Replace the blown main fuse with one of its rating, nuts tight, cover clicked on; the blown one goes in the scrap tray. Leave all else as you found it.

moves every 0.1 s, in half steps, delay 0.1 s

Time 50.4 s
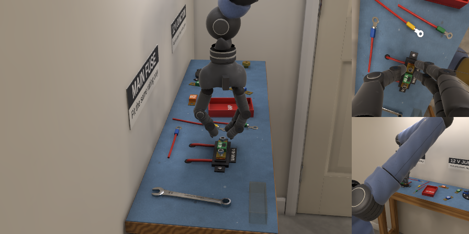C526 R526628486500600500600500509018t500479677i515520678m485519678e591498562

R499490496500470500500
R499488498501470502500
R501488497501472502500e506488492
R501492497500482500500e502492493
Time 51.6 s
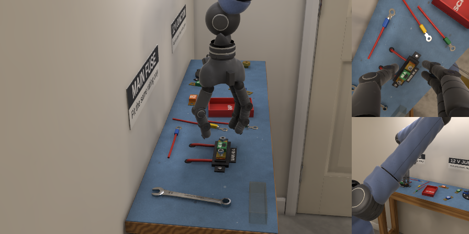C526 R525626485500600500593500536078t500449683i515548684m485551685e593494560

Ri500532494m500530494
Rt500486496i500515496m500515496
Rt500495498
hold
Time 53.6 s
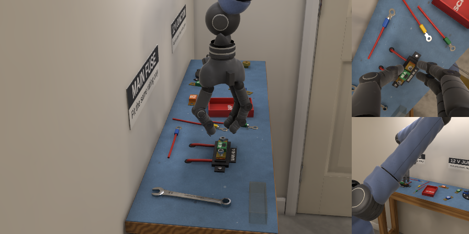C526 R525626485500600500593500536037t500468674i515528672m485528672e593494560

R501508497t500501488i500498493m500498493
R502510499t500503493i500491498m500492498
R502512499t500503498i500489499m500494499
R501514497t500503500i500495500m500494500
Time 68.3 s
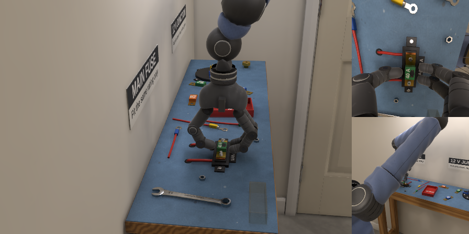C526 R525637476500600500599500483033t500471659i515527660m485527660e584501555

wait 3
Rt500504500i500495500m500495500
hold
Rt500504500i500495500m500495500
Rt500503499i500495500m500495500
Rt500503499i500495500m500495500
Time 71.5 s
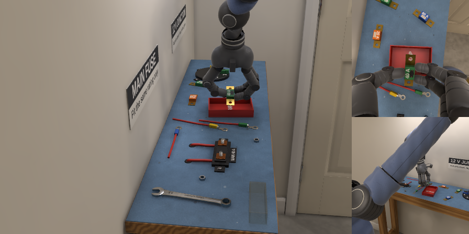C526 R537626534503595531600500491018t500478658i515518660m485518660e604490571

R504510511504500501500
R503506501
hold
hold
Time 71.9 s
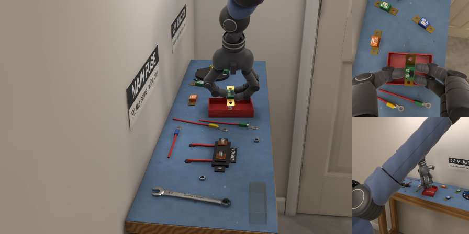C526 R538629538503594534600500491018t500478658i515518660m485518660e603491571

R501496497
hold
hold
R501496502502498499500
R499498504
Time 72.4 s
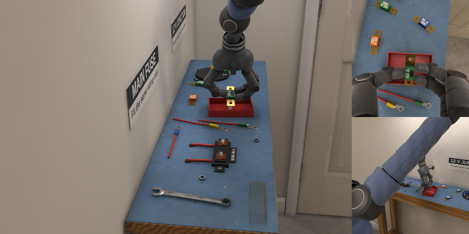C526 R538629538503594534600500491018t500478658i515518660m485518660e603491571

R501504502
R502512499
R501516497498500501500
R501520496
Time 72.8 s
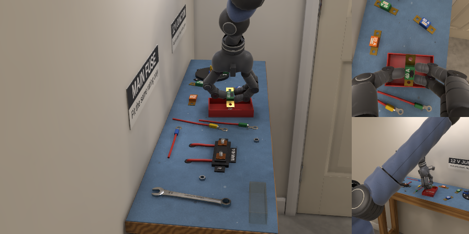C526 R537631539503594534600500492018t500478658i515518660m485518660e603492571

R501520496494500502500
R501520497490500501500
R502516499485500500500
R502514499482500502500e521542567
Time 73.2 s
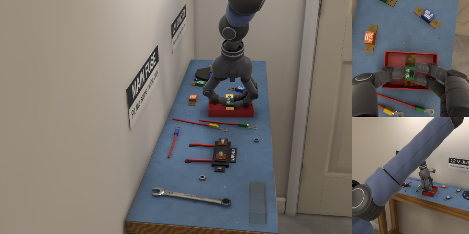C526 R537636539502596529600500492018t500478658i515518660m485518660e602496575

R503510501478500503500e532558588
R503508503473500502500e540562594
R501506504473500502500e541566590
R501506502475500502500e537570583
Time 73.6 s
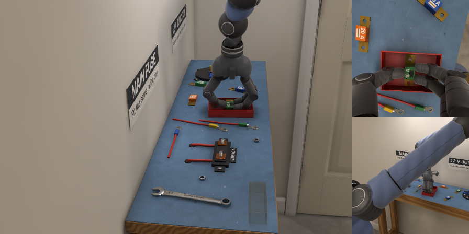C526 R537639539501599512600500492018t500478658i515518660m485518660e609505591

R503504501482500502500
R502502499488500502500
hold
R501498497498500501500
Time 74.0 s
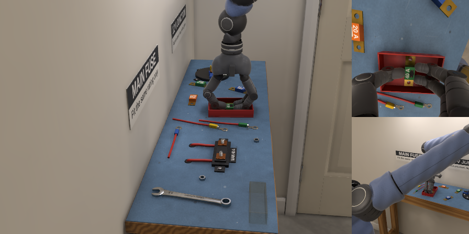C526 R537640539500600500600500492018t500478658i515518660m485518660e615515603

hold
hold
hold
Rt500503499i500497499m500497499
Rt500501500i500499500m500499500
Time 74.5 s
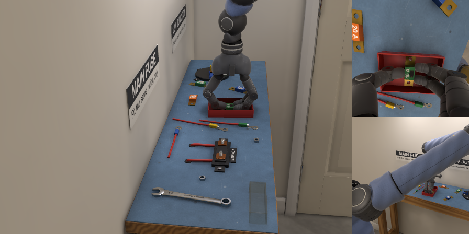C526 R537640539500600500600500492018t500477658i515518660m485518660e616515604

Rt500499500i500501500m500501500
Rt500498500i500502500m500502500
Rt500497500i500504500m500504500
Rt500497500m500503500
Rt500497500
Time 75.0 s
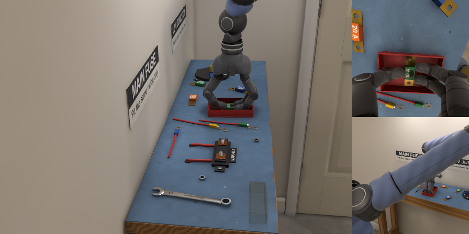C526 R538640539500600500600500492022t500476659i515520660m485520660e616515604

Rt500497500i500502500m500502500
Rt500496500
Ri500502500
Rt500496501i500503501
R499498498m500502501
Rt500496502
R501492497t500495502m500502501
R501486497
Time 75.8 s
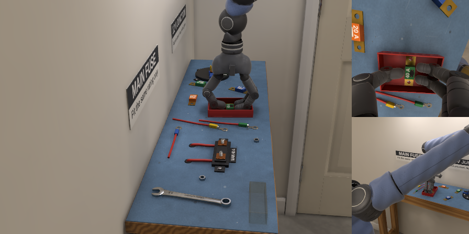C526 R537640539499600500600501492025t500475657i515522660m485522660e616515604

R501472497
R500458500500504500500m500500499
R497452509500518500500t500503500m500501500
R493456523502536499500t500505500
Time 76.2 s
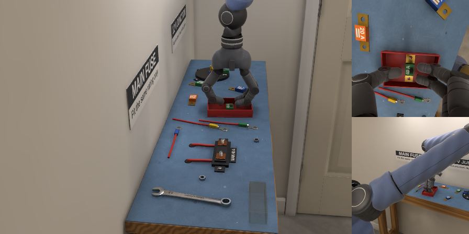C526 R537635539499600500600501491031t500470659i515524660m485523660e618513604

R484470541501552497500
R478484557499560498500e511514515
R475494567500564500500e512518519
R476496569503564501500e510520518
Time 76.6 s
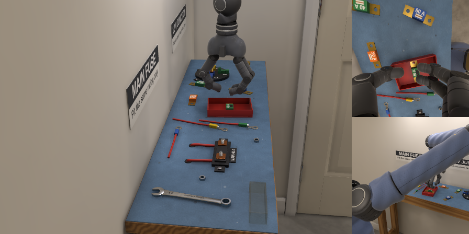C526 R534629548500600500591500458027t500475659i515524660m485524660e621513606

R475498567503564501500e505522515
R475498567502564499500e505522515
R475498567500564500500e502522514
R475498567502564499500
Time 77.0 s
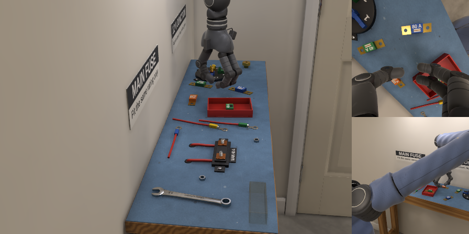C526 R528629563500600500560500420026t500475659i515524660m485524660e623517610

R475496567503562501500
R475496567503562501500
R477498566502562499500e495518506
R478498562502558499500e492516502
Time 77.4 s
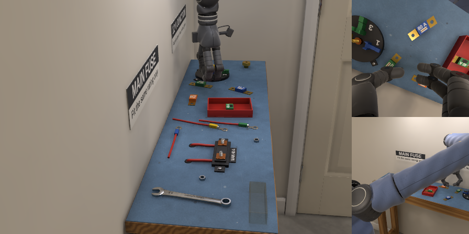C526 R523629578500600500517500401026t500475659i515524660m485524660e623522612

R482500548503546501500e493516504
R489504531503534501500e495514504
R495506516501520502500
R498504507501510502500
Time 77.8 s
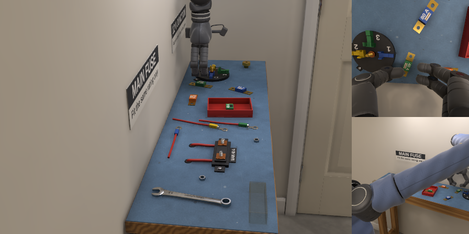C526 R519630589500600500481500402026t500475659i515524660m485524660e623524613

R500500500502504499500
hold
R501496496500500500500
hold
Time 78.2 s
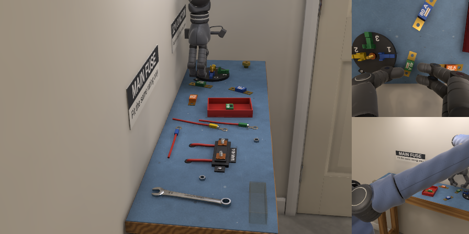C526 R518631590501600500476500403026t500475659i515524660m485524660e622525613

R504498499
hold
hold
hold
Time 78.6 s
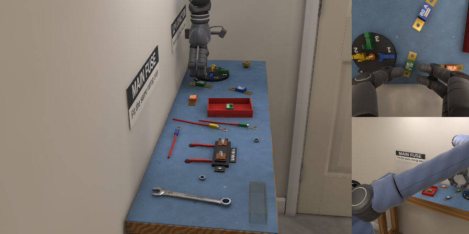C526 R518631590500600500476500403026t500475659i515524660m485524660e622525613

R501504497503500501500t500496500i500504500m500504500
R501516497
R501530497504498499500
R503536497504498499500
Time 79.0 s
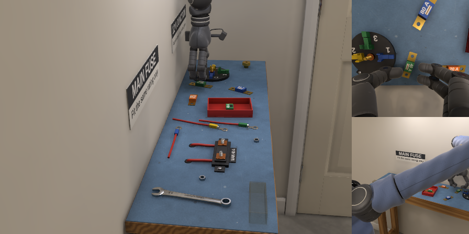C526 R518633590500600501476501403033t500472659i515527660m485527661e622526614

R503532497
R504522499
R502512499
R501506497
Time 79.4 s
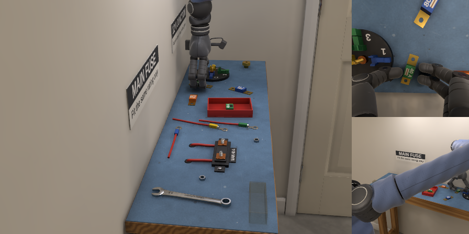C526 R518640590501600502477503403034t500471659i515528660m485528661e620529614

hold
hold
hold
hold
hold
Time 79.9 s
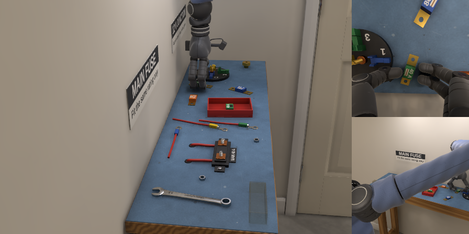C526 R518640590501600503477503403034t500471659i515528660m485528661e620529614

Rt500508500i500494500m500494500
hold
Ri500494500m500494500
Ri500494500m500494500
Rt500497500i500499500m500494500
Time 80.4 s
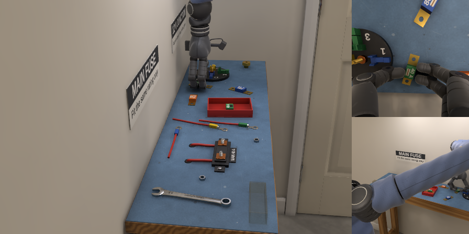C526 R518640590501600503477503403022t500477659i515522661m485522661e620529614

Ri500500499m500494499
Rm500494499
Rm500498500
Rt500502500i500498500
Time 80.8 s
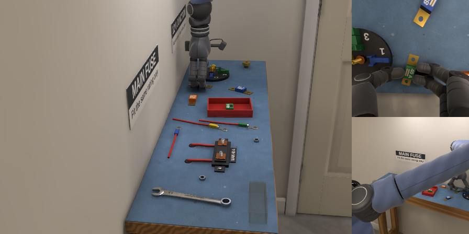C526 R518641590501600503477503403021t500475658i515522660m485515660e620529614

Rt500504499i500496499m500499499
Rt500506498i500495498m500497498
hold
R503498497m500496498
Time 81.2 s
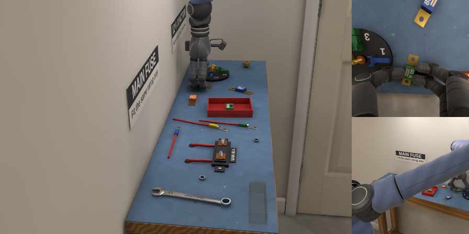C526 R518641590501600503477503403018t500477658i515521660m485515660e620529614

R503492497
R501482497500498500500
R501468497500496500500t500504499i500496499m500497499
R501456485500490500500t500503499i500497499e501478491
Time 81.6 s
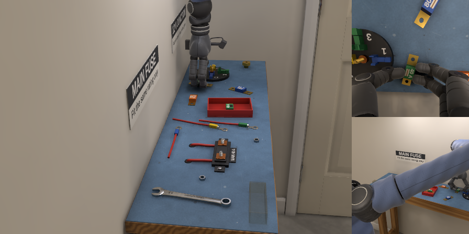C526 R518639590501600503478503402018t500477658i515521660m485515660e620529614

R504448467500480500500e500470485
R505454444500472500500e493474483
R505470423500466500500e486482481
R505484410499464498500e479486479
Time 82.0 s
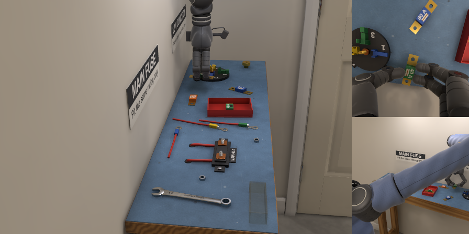C526 R519630582500600503494503400018t500477658i515521660m485515660e621523611

R508494405497464499500e476490478
R507496403498464501500e476490478
R510496405498464501500t500504499i500496499e473490475
R508496405497464499500
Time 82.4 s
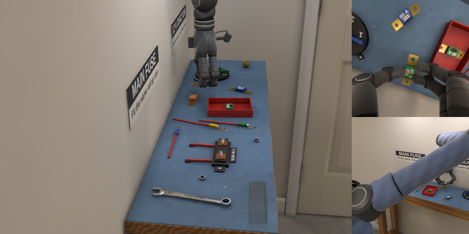C526 R520629562499600503522503402018t500477658i515521660m485515660e616519606

R508496405497464499500t500504498
R506498406498464501500i500497498
R508498405498464501500i500496498e468488466
R508496405498464501500t500503499
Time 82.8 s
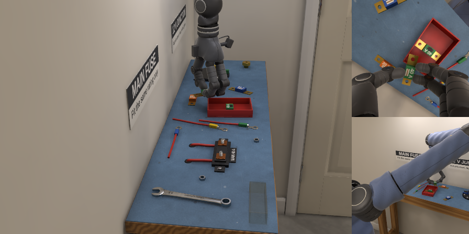C526 R521629542499600502547502412018t500477658i515521660m485516660e610516600

R508496405500464500500t500504498
R508498405499464498500t500503499
R508498405497464499500e463490457
R506496406497464499500e467486454
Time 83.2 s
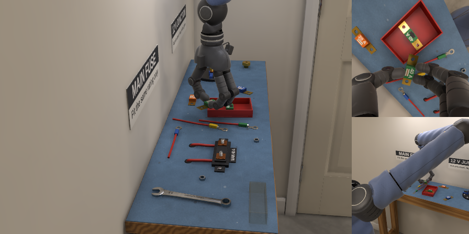C526 R522629522499600501569501428018t500477658i515520660m485516660e602513591

R508494407498464501500t500504498
R508496405498464501500i500497498
R508498407498464501500
R508498405499464498500e463490443
